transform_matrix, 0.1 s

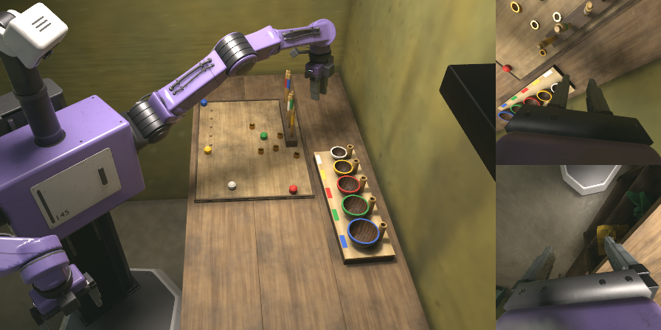R 355 -161 182, 0 0 -100, 0 100 0, 94. L 205 804 201, 10 2 -99, -11 99 1, 34. Base. Camera 930 -194 1058, -52 49 -70, 68 73 0
right matrix: -1.000 0.001 -0.001 0.355 0.001 1.000 0.000 -0.161 0.001 0.000 -1.000 0.182; gripper: 0.094
left matrix: -0.989 -0.112 0.099 0.205 -0.111 0.994 0.018 0.804 -0.100 0.006 -0.995 0.201; gripper: 0.034
base: 0.000 0.000 0.000

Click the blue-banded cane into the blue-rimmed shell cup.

right matrix: -1.000 0.000 0.000 0.355 0.000 1.000 0.000 -0.161 0.000 0.000 -1.000 0.182
left matrix: -0.867 -0.446 0.222 0.130 -0.433 0.895 0.109 0.814 -0.247 -0.001 -0.969 0.230
